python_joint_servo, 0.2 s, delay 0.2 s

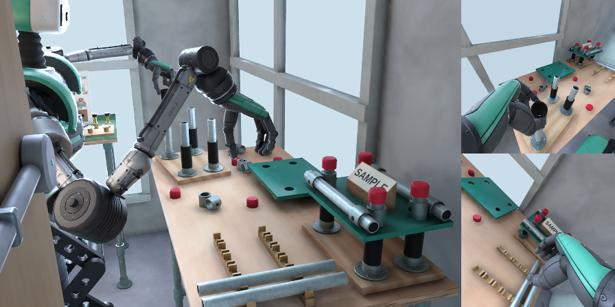R joints 37 56 4 115 63 -101 13, 463 -350 282, 0 0 -100, 99 16 0, 44, tips 15 18 125, 21 77 126, 3 76 126, -13 77 122, -28 79 109. L joints 47 100 -40 87 146 -71 -21, 413 442 283, -14 -59 -80, -96 28 -4, 18, tips 11 -24 124, 14 -68 125, 7 -45 63, -10 -43 56, -22 -42 51. Torso joints 294. Base. Camera 183 -1182 566, 27 91 -32, 96 -29 -3
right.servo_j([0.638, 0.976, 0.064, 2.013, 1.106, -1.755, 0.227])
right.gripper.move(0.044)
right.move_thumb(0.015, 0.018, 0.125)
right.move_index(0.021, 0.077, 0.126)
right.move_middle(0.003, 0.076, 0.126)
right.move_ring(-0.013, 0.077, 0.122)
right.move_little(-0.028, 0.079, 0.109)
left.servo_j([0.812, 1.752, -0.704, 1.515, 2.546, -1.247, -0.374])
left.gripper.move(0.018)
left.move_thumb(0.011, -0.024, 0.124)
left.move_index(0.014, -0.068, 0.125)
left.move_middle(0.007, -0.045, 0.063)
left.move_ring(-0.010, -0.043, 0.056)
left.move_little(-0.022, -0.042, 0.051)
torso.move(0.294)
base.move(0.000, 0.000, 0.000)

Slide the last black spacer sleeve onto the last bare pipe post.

right.servo_j([0.635, 0.977, 0.067, 2.013, 1.107, -1.754, 0.227])
right.move_thumb(0.015, 0.017, 0.125)
right.move_ring(-0.013, 0.076, 0.122)
left.servo_j([0.801, 1.734, -0.645, 1.527, 2.450, -1.279, -0.326])
left.gripper.move(0.003)
left.move_thumb(0.017, -0.054, 0.114)
left.move_index(0.021, -0.038, 0.113)
left.move_ring(-0.011, -0.043, 0.056)
left.move_little(-0.021, -0.042, 0.051)
